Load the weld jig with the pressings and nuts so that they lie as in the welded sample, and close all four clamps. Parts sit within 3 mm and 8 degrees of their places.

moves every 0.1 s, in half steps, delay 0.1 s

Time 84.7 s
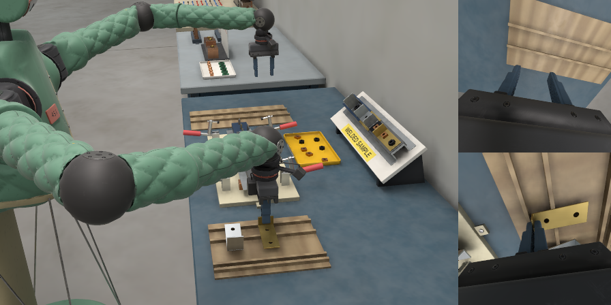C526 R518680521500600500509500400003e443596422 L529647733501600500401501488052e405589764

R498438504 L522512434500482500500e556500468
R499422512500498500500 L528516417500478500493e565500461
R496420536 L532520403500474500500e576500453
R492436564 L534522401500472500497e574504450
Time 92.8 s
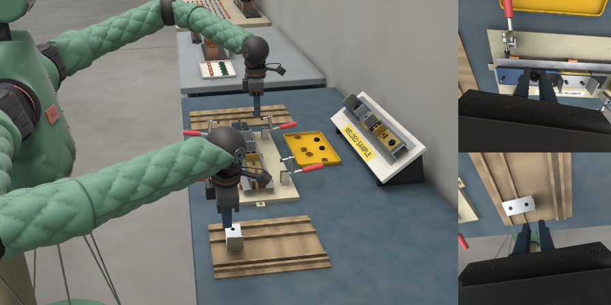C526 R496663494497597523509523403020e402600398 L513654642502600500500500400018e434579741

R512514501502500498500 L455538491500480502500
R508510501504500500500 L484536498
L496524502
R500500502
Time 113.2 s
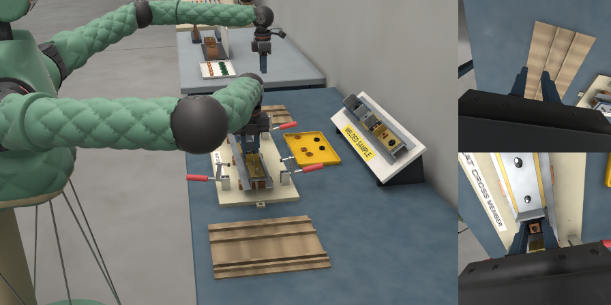C526 R511668596500600502599500512026e480590473 L529647746500600499512499401027e402586765

R508438503500494500500
R519428512500490500500e507474527
R545442531500488500500e516478550
R573468547500484500500
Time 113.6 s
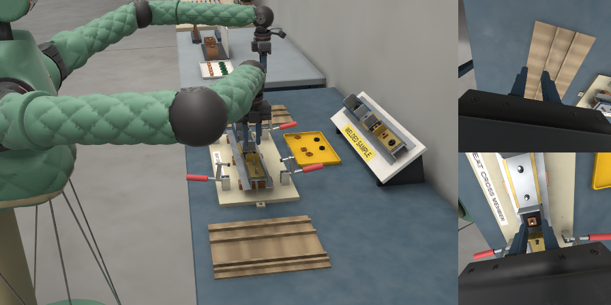C526 R514656598500600502599500517026e481584477 L529647746500600499512499401027e402586765

R586490557498484500500
R588496557498486498503
R586496557500486498500
R586496555500486498500
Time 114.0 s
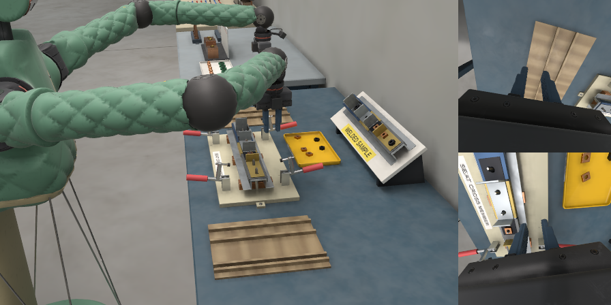C526 R533654610499600501596500528029e486586494 L529647746500600499512499401027e403586765

R586498555500484498500e522516605
R586502557500484498500e519520611
R580518552500484498500
R573538547500482498500
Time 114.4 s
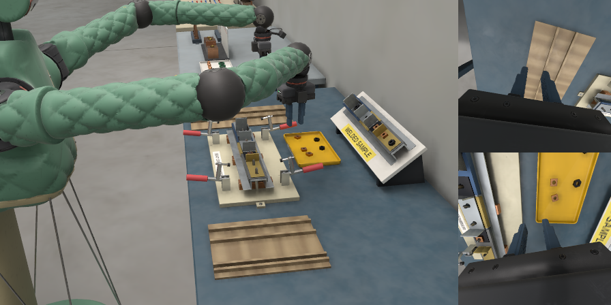C526 R549654621499600501593500537029e489587508 L529647746500600499512499401027e402586765

R549564530498484496500
R521578511498486496500
R504568498500490498500
R498546498500494498500
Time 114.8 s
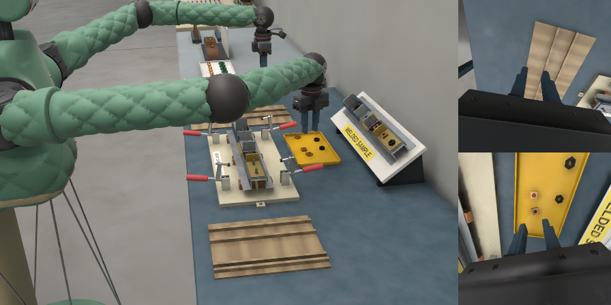C526 R561669628500600500587500549029e491598522 L529647746500600499512499401027e402586765

R496520498
hold
hold
hold
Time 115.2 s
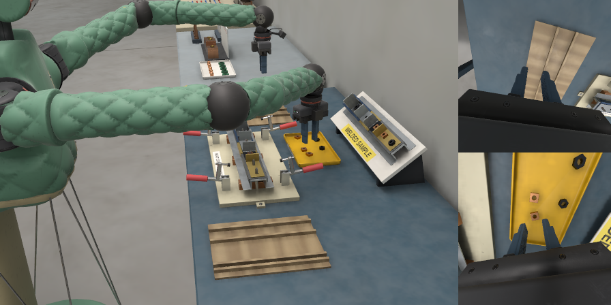C526 R561673628500600500586500551029e491599522 L529647746500600499512499401027e402586765

R498512498
R498528498502502500500
R498544498
R500546498500502500500
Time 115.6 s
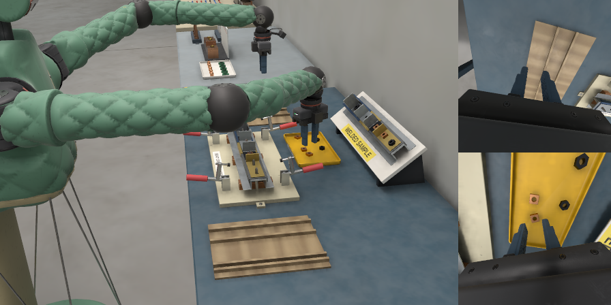C526 R561678629500600501587500550029e491603522 L529647746500600499512499401027e402586765

R498540500
R498524498
R498508498
hold
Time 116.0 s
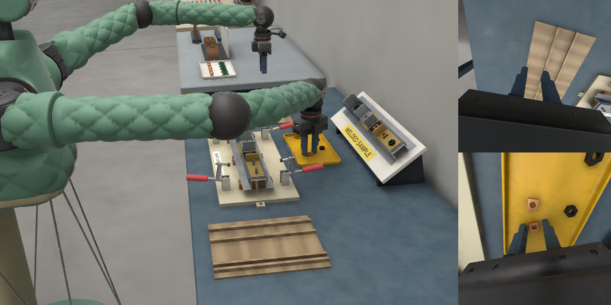C526 R561686629500600500587500549029e492606523 L529647746500600499512499401027e402586765

R496496498500500500471
hold
R498498498
hold
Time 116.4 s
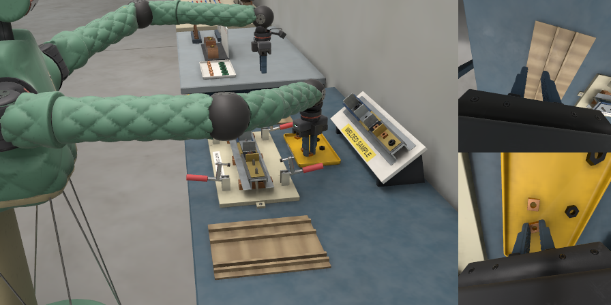C526 R561686629500600500587500549018e492606523 L529647746500600499512499401027e402586765

hold
hold
R498480498
R498460498500502500500
R498432498500506500500
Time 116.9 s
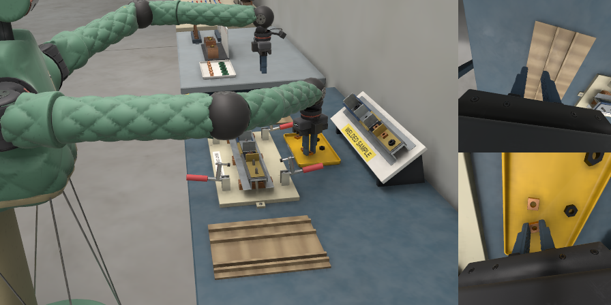C526 R561682629500600500587500549018e492604523 L529647746500600499512499401027e402586765

R496412498500510500500
R488398497500512500500
R474400499500514500500e497458508
R448416500500516500500e496456498
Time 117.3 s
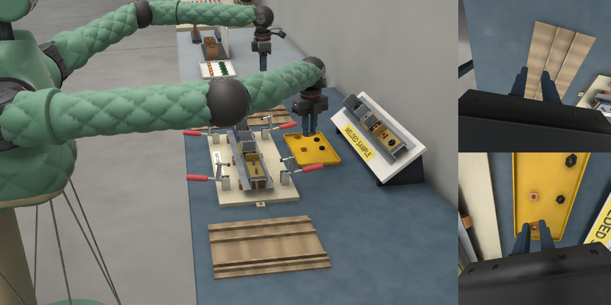C526 R558662629500600500591500541018e491594520 L529647746500600499512499401027e402586765

R424434499500518500500
R406462497500518502500
R398482498500516502500
R394496497500514502500
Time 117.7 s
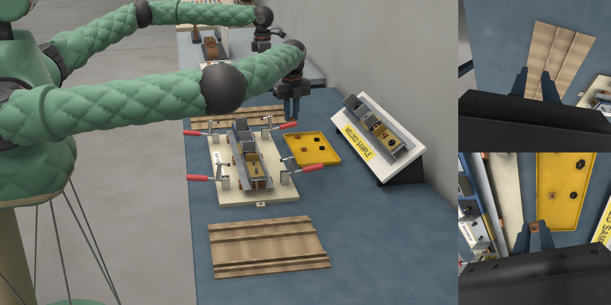C526 R540653629501600500596499529018e489586512 L529647746500600499512499401027e402586765

R393498499500514502500
R393500499502514502500e499496492
R391504501502514502500
R401516500500514502500
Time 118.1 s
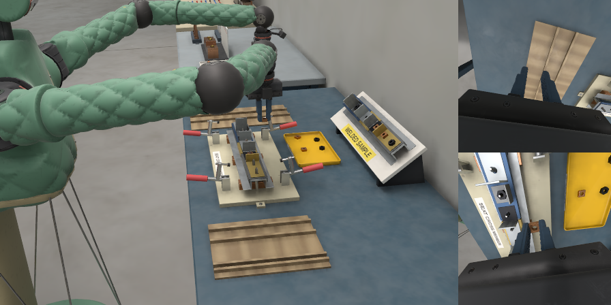C526 R520653629500600500598500520018e488583507 L529647746500600499512499401027e402586765

R422530499500514502500
R454538499500510500500
R484536498
R496522498
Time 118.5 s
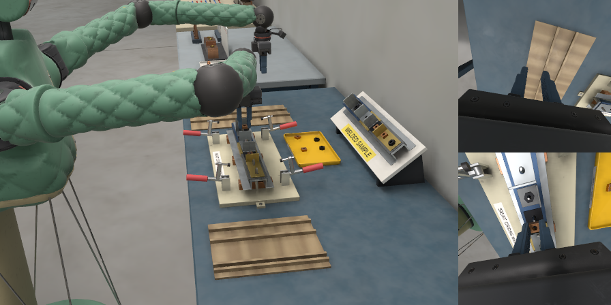C526 R507661629500600500599500512018e488585505 L529647746500600499512499401027e403586765

R498506498
hold
hold
hold
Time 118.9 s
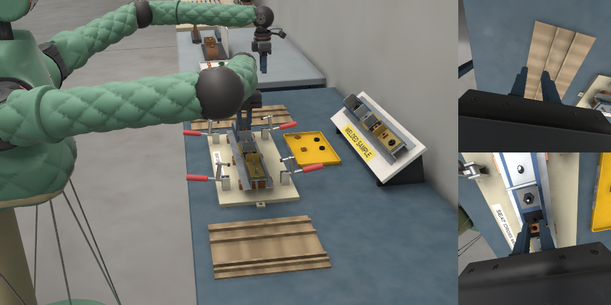C526 R507662629500600500599500512018e488586505 L529647746500600499512499401027e402586765

R496504498
R496512500
R498516500
R498516498
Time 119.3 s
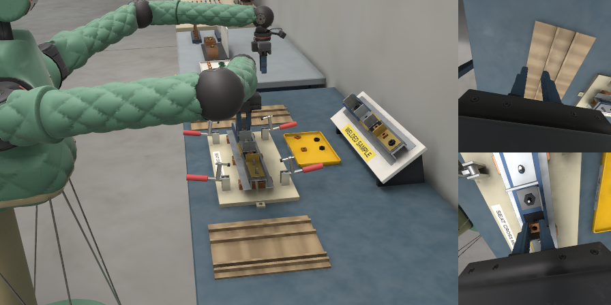C526 R507665630500600500599500512018e489587506 L529647746500600499512499401027e402586765

R498518498
R498518498500500500510
R498508498500500500508
R498500498
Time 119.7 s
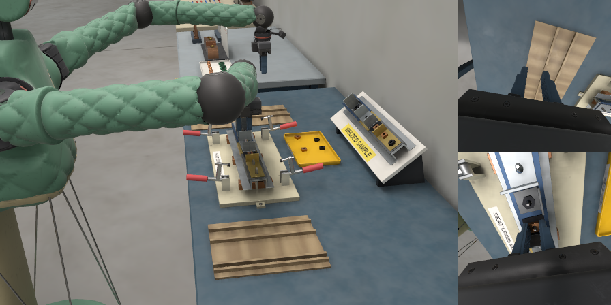C526 R507669630500600500599500512028e489589506 L529647746500600499512499401027e402586765

hold
hold
hold
R498480498
R500462498
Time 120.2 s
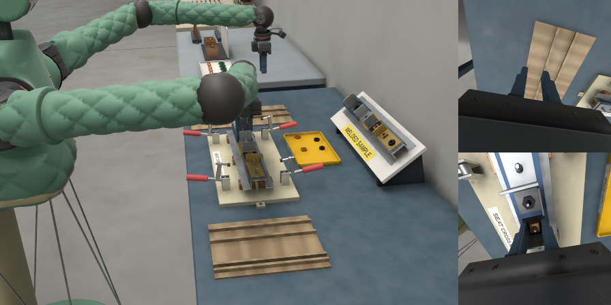C526 R507668630500600500599500512026e489589506 L529647746500600499512499401027e402586765

R514446500
R532444504e500482518
R561458509500498500500e503494529
R589480515500498500503e507512543
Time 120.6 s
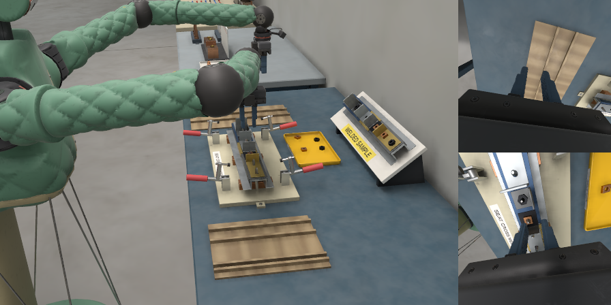C526 R514657631500600500599500512026e489584507 L529647746500600499512499401027e402586765

R603494516e510522556
R603496516500498500500e509524559
R601498514e508524565
R599500516500498498500
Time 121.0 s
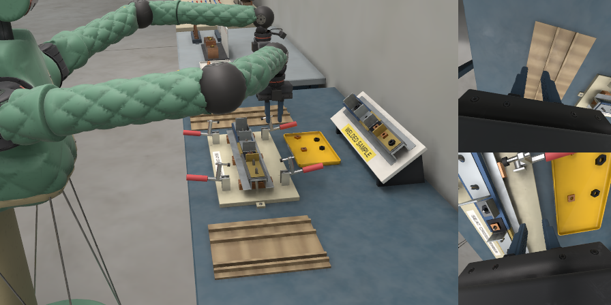C526 R537657635499600500599501514029e490586517 L529647746500600499512499401027e402586765

R597508516
R591522513500498498500
R566548508
R534568504500498498500
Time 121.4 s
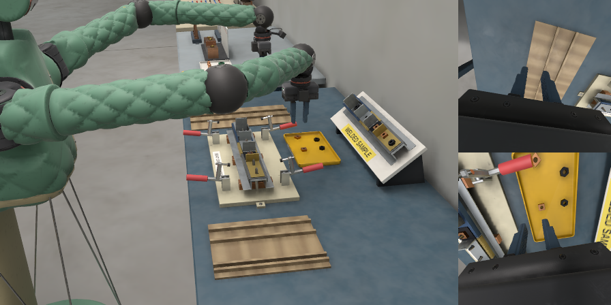C526 R555661638499600500599501515029e491591526 L529647746500600499512499401027e402586765

R512564499
R500546498
R496520498
hold
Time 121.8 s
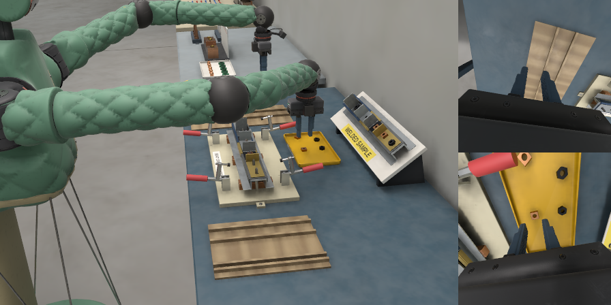C526 R557673638499600500599501515029e491599530 L529647746500600499512499401027e402586765

hold
hold
R498512498
R498530498500502498500
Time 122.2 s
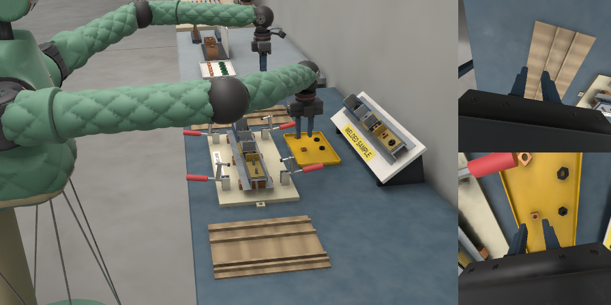C526 R557674638500600500599500515029e491599530 L529647746500600499512499401027e402586765

R498544498
R498546500
R498536500
R498524498
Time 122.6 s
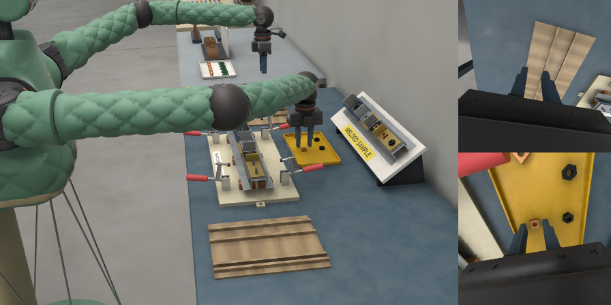C526 R557684639500600500599500514029e491604531 L529647746500600499512499401027e402586765

R498510496
hold
R498496498502500500471
hold
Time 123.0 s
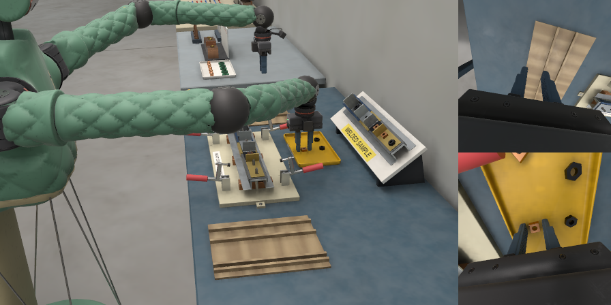C526 R557686638500600500599500514029e491605531 L529647746500600499512499401027e402586765

hold
R498496498
hold
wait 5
R498478498
